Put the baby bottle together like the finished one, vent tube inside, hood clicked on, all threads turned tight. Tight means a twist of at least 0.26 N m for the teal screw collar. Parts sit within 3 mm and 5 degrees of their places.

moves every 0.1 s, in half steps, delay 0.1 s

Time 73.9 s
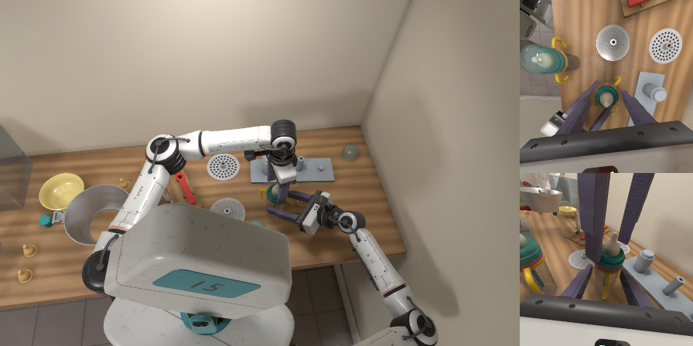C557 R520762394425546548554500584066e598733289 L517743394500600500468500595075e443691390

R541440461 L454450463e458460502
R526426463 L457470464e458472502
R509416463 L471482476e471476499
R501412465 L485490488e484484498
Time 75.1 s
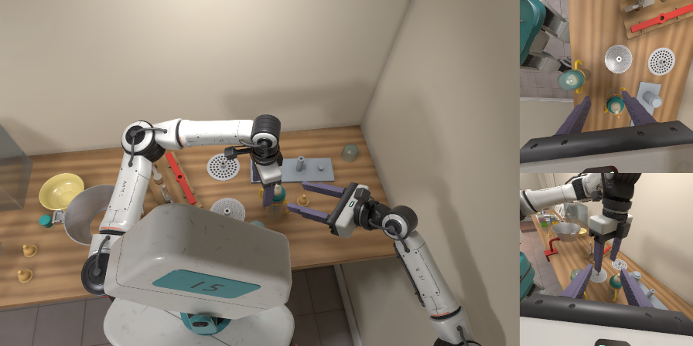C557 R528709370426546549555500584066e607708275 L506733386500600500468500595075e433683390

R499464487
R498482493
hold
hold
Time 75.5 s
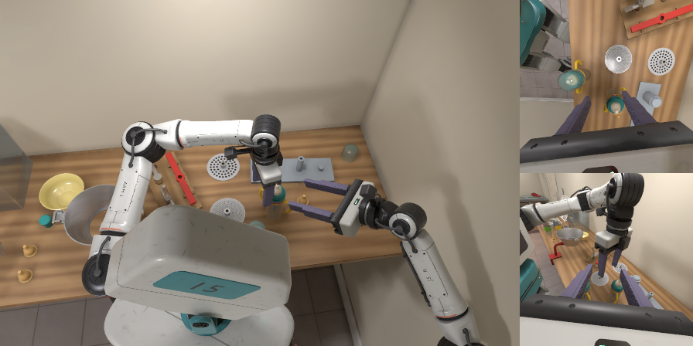C557 R528702367425546548554500584066e607706275 L506732386500600500468500595075e433683390

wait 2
B500500501
B500500508
B500500522
B500500538
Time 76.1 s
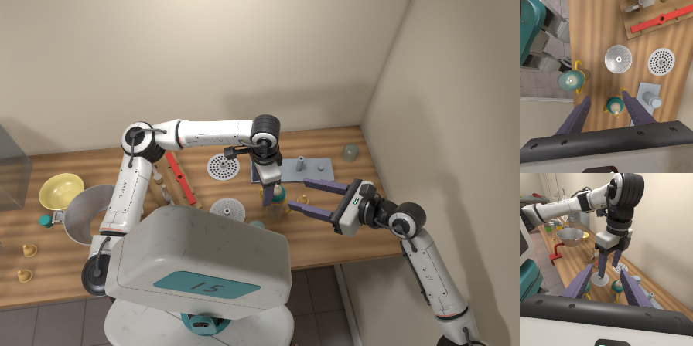C557 R526702368424545547553500585066e607707280 L505732386500600500466500594075e430683389

L498500501 B500500551
R498500501 L498500501 B500500561
L498500501 B500500567
B500500569
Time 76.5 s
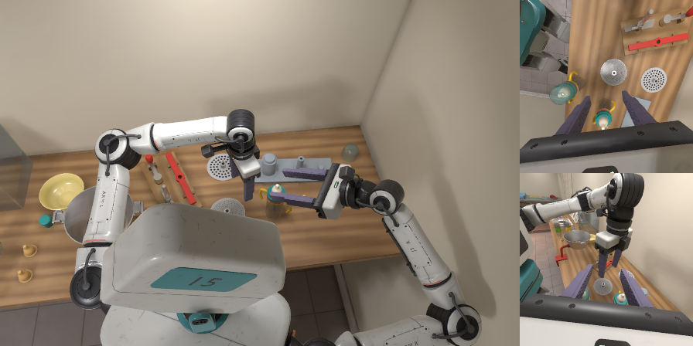C557 R510702376418545534538500593066e605707304 L486732391500600500451500587075e411683380

B500500567
B500500562
B500500553
B500500541
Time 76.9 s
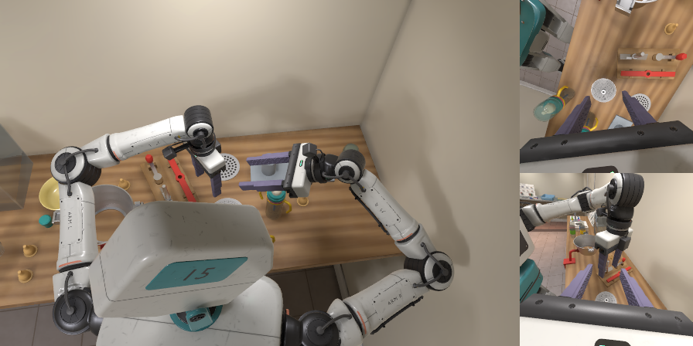C557 R490702382413546516518500598066e598707330 L463732391500600500434500576075e392683366

L502500499 B500500526
B500500511
R504500501 L504500501
L502500500
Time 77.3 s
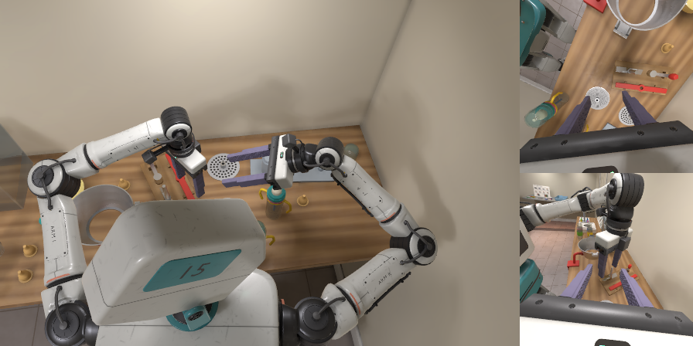C557 R483702383412546511512500599066e595707336 L456732390500600500429500571075e388683362

hold
hold
R519512515498508500512
R544524532499518498500
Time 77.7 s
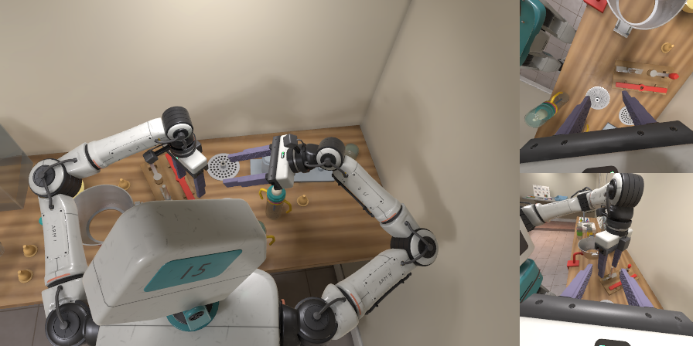C557 R483702384412546511513500599066e596707334 L456732390500600500430500571075e389683362

R565534543499526498500
R577542553497532497500
R584546559497536497500
R586548559497536497500
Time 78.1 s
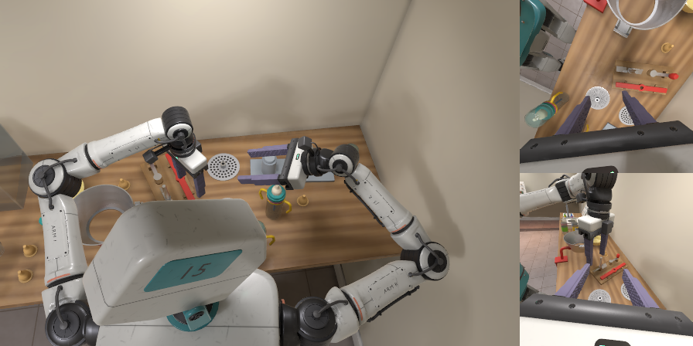C557 R499710394417548529534502594078e602708323 L456732390500600500430500571075e389683362

R586546559497536497500
R586546559495536497500
R586548559495536495500
R587546557497536495500
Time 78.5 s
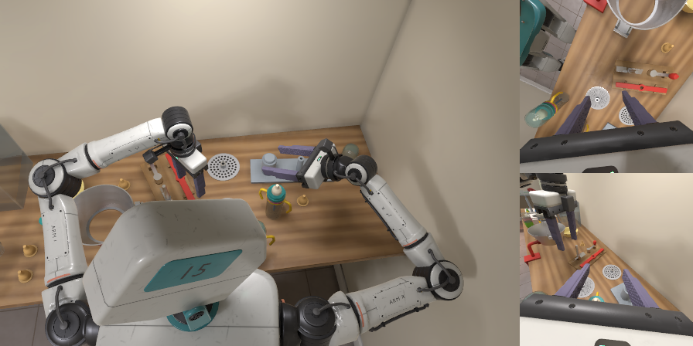C557 R518721407429551549558504581078e606709314 L456732390500600500430500571075e389683362

R587546555497536497500
R589546556497536497500
R588546558497536495500
R589546556497536495500
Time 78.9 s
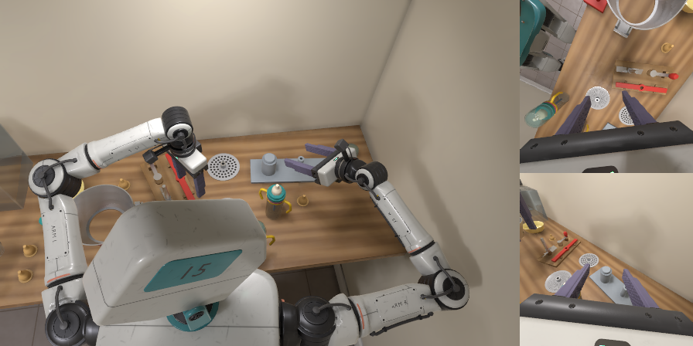C557 R537731420446554565578504562078e607709310 L456732390500600500430500571075e389683362

R589546556497536497500
R589548554497536497500
R589548554497536497500e496502516
R589546554497536497500
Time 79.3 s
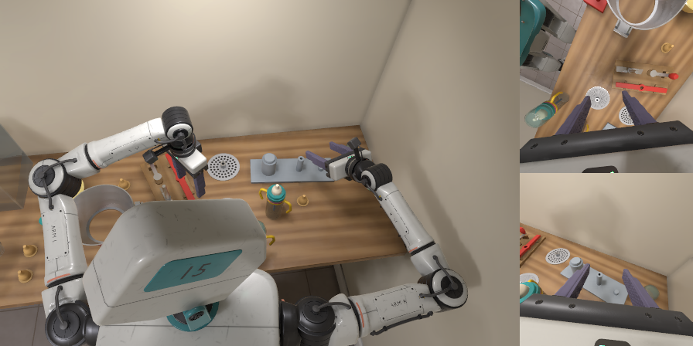C557 R557742432466557575592503539078e606710312 L456732390500600500430500571075e389683362

R588544553497536495500
R590546552495536495500
R588546551497536497500
R584548550497534497500
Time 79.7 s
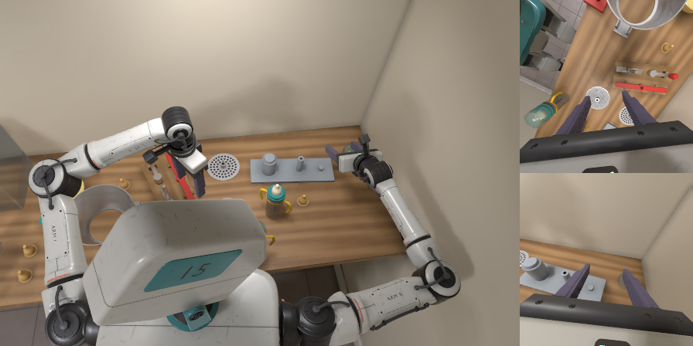C557 R577752444489560579599502513078e603713319 L456732390500600500430500571075e389683362

R565552543497526497500
R541552535499518498500
R519542523
R505528512
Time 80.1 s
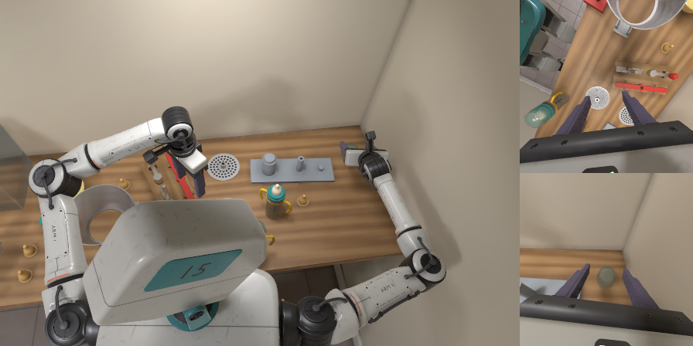C557 R590763453503561579600500496078e600718326 L456732391500600500430500571075e389683362

R501514504500502500500
hold
hold
hold
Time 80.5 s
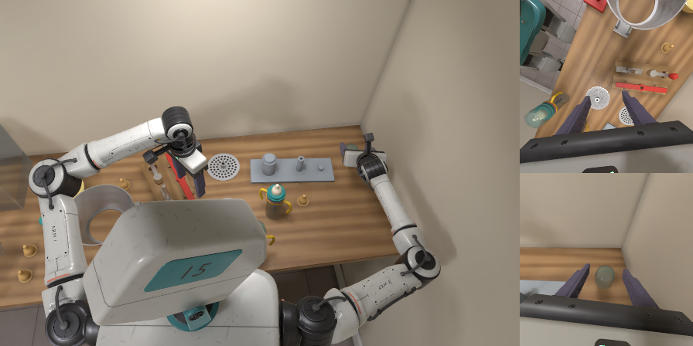C557 R590766454504561579600500495078e599718327 L456732390500600500430500571075e389683362

hold
R500518508
R500538516
R501548519
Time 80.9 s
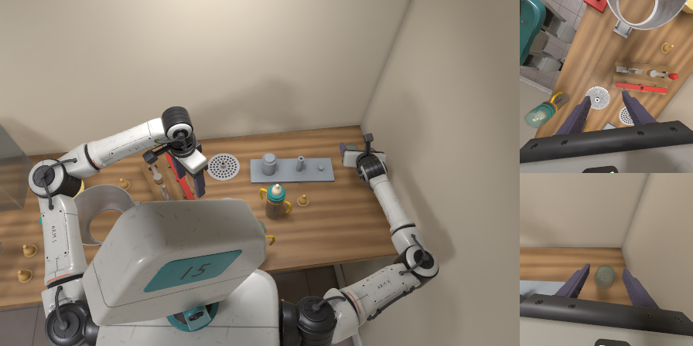C557 R590770456504561579600500495078e598720328 L456732390500600500430500571075e389683362

R502544517
R500538515e487508517
R499530510
R500518508
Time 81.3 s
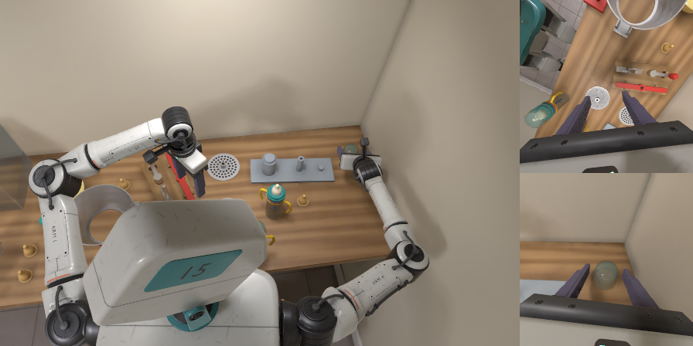C557 R590778459504561579600500495078e595723332 L456733391500600500430500571075e389683362

R501514504
hold
hold
R500500500500500500476
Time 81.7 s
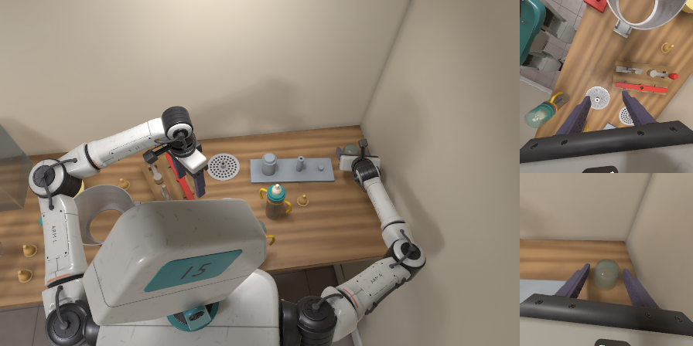C557 R590780460504561579600500495078e594723333 L456732390500600500430500571075e389683362

hold
hold
hold
hold
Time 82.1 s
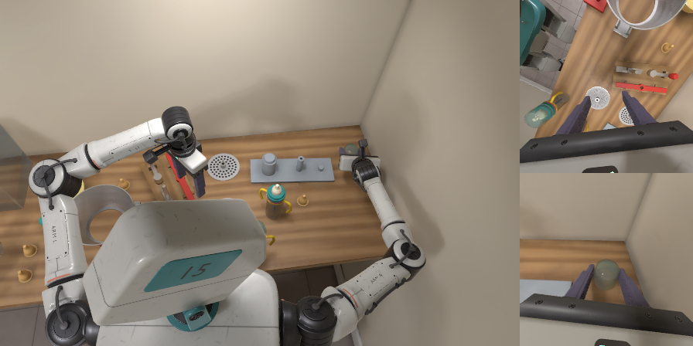C557 R591780460504561579600500495056e594723333 L456732390500600500430500571075e389683362

hold
R500496500
R500472500
R497446497500498500500
R481428487500492500500
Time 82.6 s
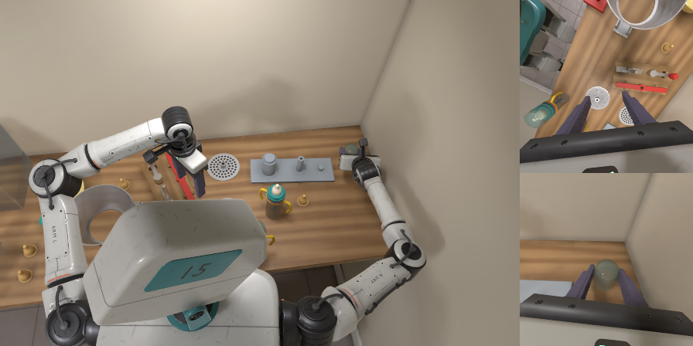C557 R590776460504561579600500495056e595721332 L456733391500600500430500571075e389683362

R464422472500486500500
R442432454500476500500
R425446439500470500500
R417452436500468500500
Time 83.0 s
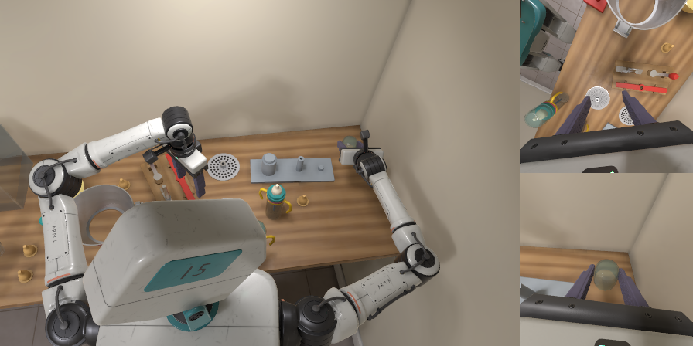C557 R580761452493561579600500509056e601716323 L456732390500600500430500571075e389683362

R415454435500466500500
R416456433500464500500
R416456431498466501500
R416456431498466501500
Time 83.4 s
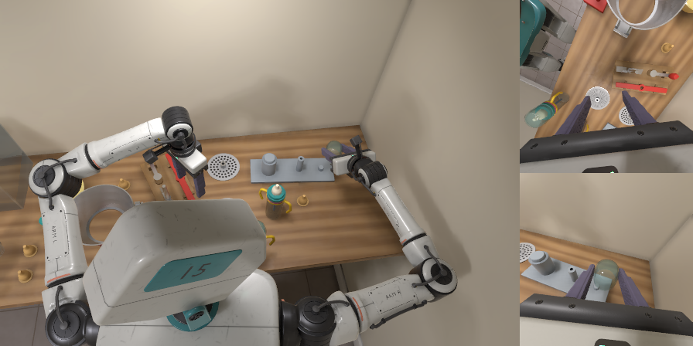C557 R562750437474561575594499533056e605712315 L456732390500600500430500571075e389683362

R416454433500464500500
R416454433500464500500
R416454431500466502500
R417454429500466502500
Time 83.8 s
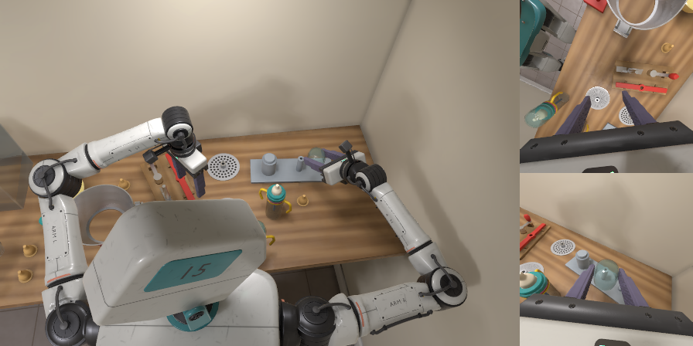C557 R544740422456561566583499556056e606709310 L456732390500600500430500571075e389683362

R417454429498466501500
R416454431498466501500e500490506
R420458432500466500500e497488512
R429474439500470500500
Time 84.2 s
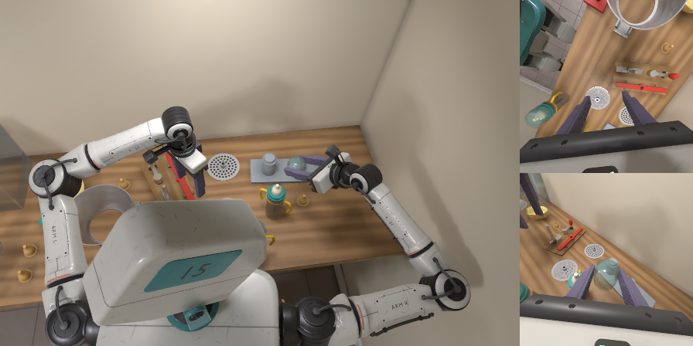C557 R526730406441561552566500575056e606707311 L456732390500600500430500571075e389683362

R443496450500476502500
R468512471500486502500
R490520491
R498516500500498500500
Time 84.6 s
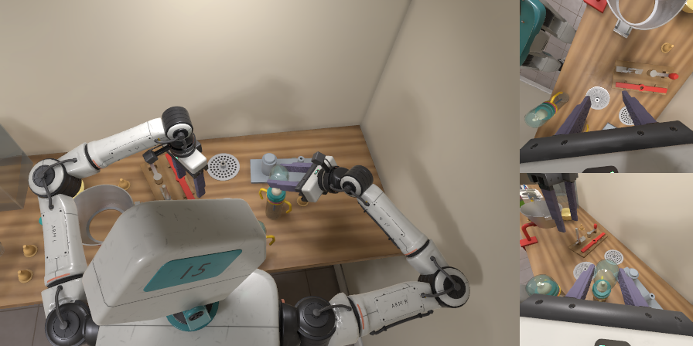C557 R516730397434561543555500584056e606707311 L456733390500600500430500571075e389683362

R500506500
hold
hold
hold
R502514500
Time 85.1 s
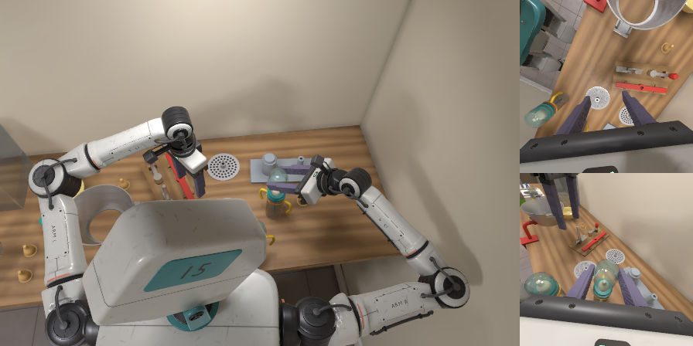C557 R516731397434561543554500584056e606707311 L456732390500600500430500571075e389683362

R502530500
R500540500
R500540500
R500534500
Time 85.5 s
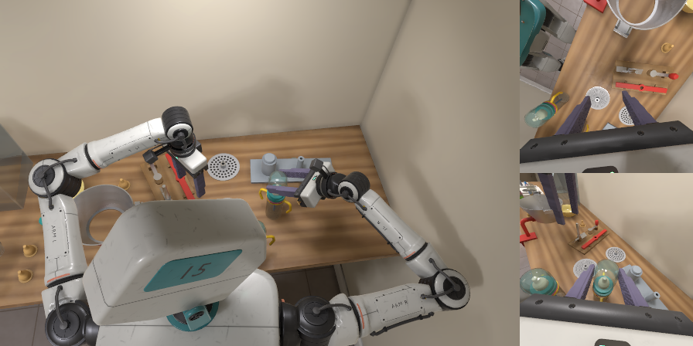C557 R516738397434561543554500584056e607709310 L456732390500600500430500571075e389683362

R500526500
R500522500
R502518500
R500514500
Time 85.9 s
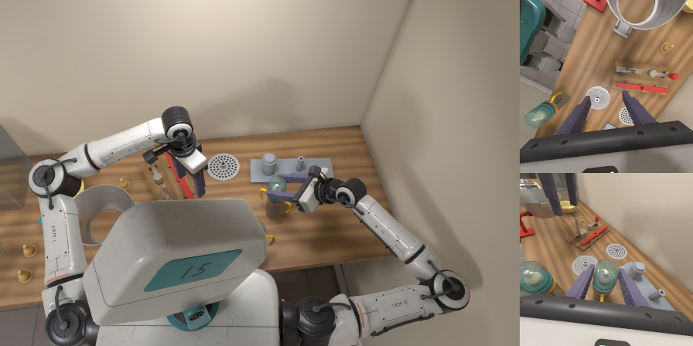C557 R516744397434561543554500584057e607709309 L456732390500600500430500571075e389683362

R500510500
R500506500
hold
hold
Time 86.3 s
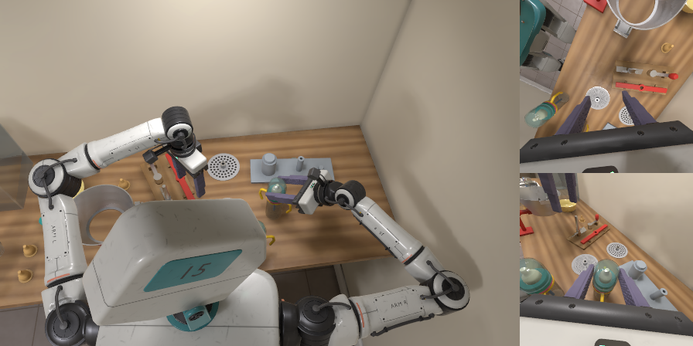C557 R516745397433561543554500584058e607710309 L456732390500600500430500571075e389683362

R500502500500500500492
hold
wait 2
R500504500
R500512500
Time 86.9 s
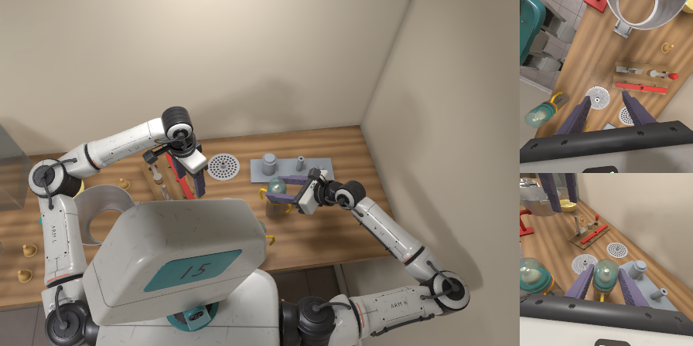C557 R516745397433561543554500584058e607710309 L456732390500600500430500571075e389683362

R500520500
R502528500
R502538500
R502542500
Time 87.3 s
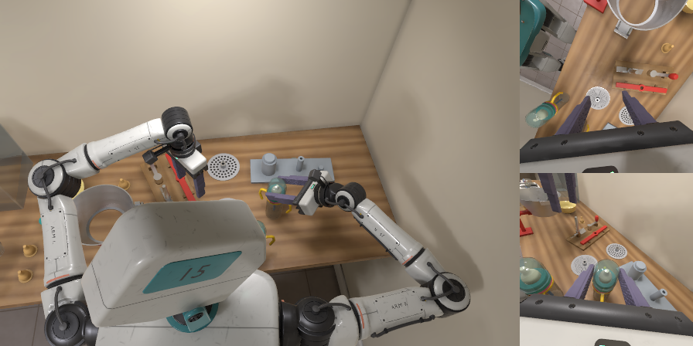C557 R516745397432559544554499584058e607710308 L456732390500600500430500571075e389683362

R502546500
hold
R502544499
R502534500
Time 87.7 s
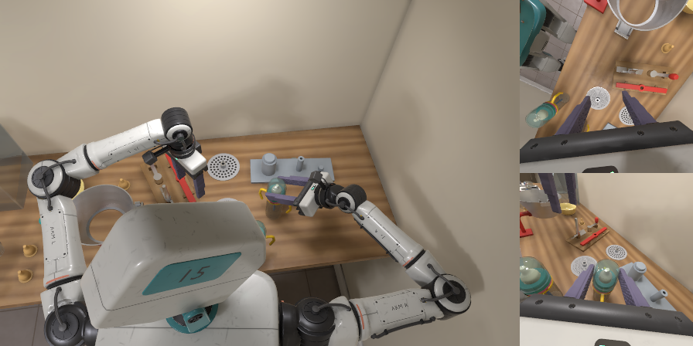C557 R516745397432558545554499584058e607710308 L456732390500600500430500571075e389683362

R502522500
R502510499
R502500499
R502492499
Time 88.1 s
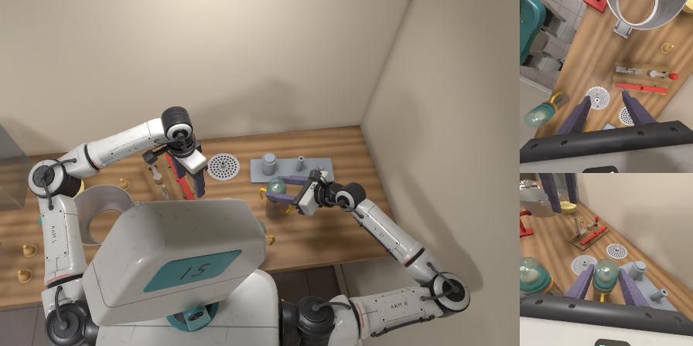C557 R516745397433560544554500584058e607710309 L456733391500600500430500571075e388683362

R500488500
hold
hold
hold
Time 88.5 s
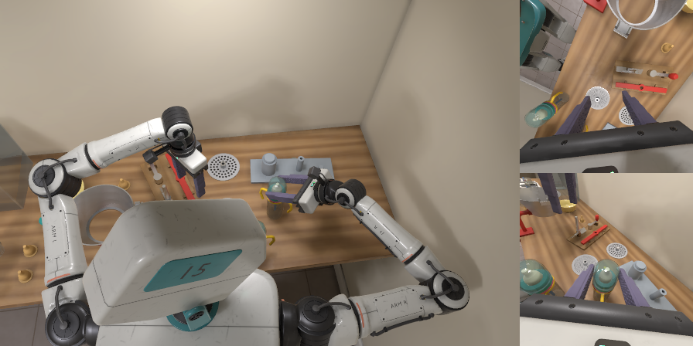C557 R516744397434561543554500584058e607710309 L456732391500600500430500571075e389683362

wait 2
R500504500
R502510500
R502510500
R500508500
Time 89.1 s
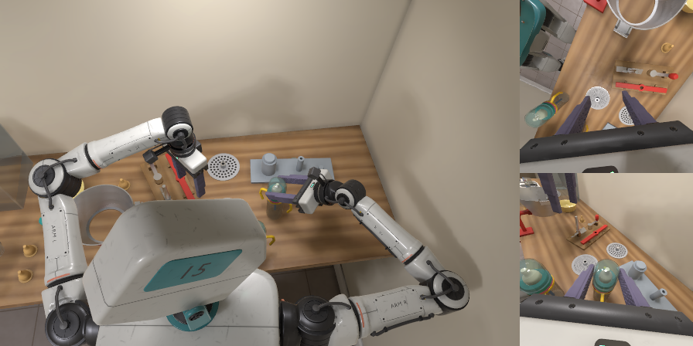C557 R516745397433561543554500584058e607710309 L456732390500600500430500571075e389683362

hold
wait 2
R500506500498500500518
hold
hold
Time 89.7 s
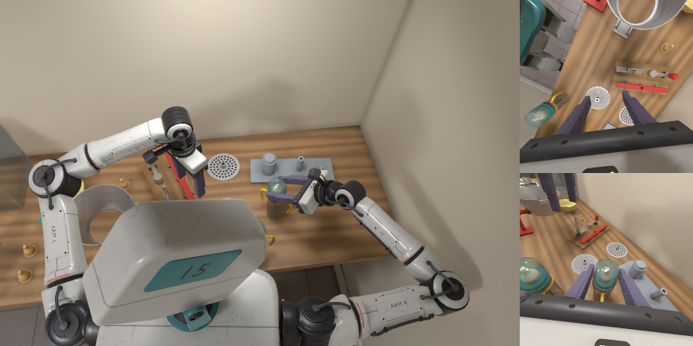C557 R516746397433561543554500584061e607710309 L456732390500600500430500571075e389683362

hold
hold
hold
R503488497
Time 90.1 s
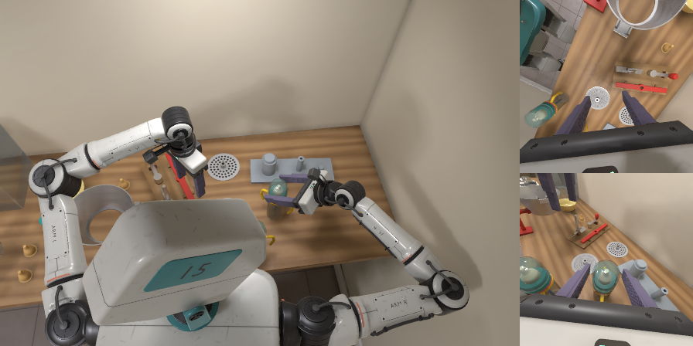C557 R516746397434561543554500584076e607710309 L456732390500600500430500571075e389683362

R510468492
R518446488
R522432485
R530424487
